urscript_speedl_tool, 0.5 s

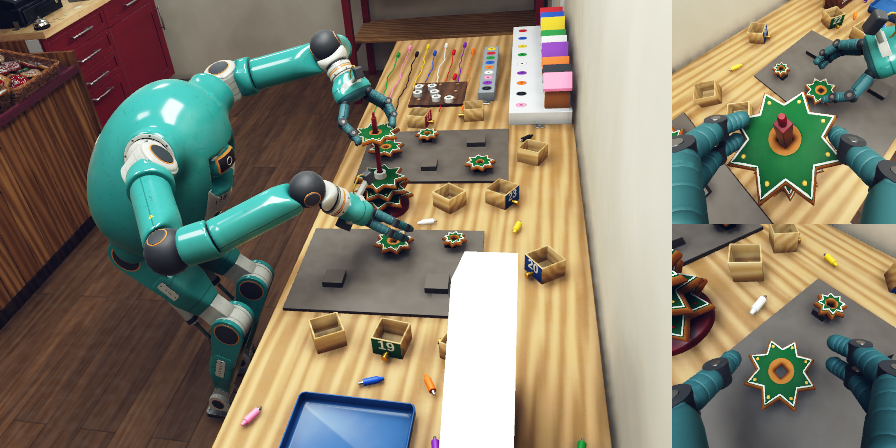R 10 792 1148, 66 68 33, 53 -11 -84, 79, tips 0 -49 145, 12 47 146, -12 48 146. L -2 658 1337, 40 70 -60, -87 9 -48, 75, tips 0 50 145, 12 -39 146, -12 -45 147. Base. Camera 866, -8 56 83, 99 14 0

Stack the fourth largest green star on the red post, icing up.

speedl(in_tool([0.000, 0.000, 0.000, 0.00, 0.00, 0.00]), a=5) # right
rq_move(95) # right
set_thumb([0.000, 0.000, 0.000]) # right
set_index([0.000, 0.000, 0.000]) # right
set_middle([0.000, 0.000, 0.000]) # right
speedl(in_tool([-0.098, 0.011, 0.097, -0.01, 0.02, -0.01]), a=5) # left
rq_move(135) # left
set_thumb([0.000, 0.000, 0.000]) # left
set_index([0.000, 0.000, 0.000]) # left
set_middle([0.000, 0.000, 0.000]) # left
set_base([0.000, 0.000, 0.000])
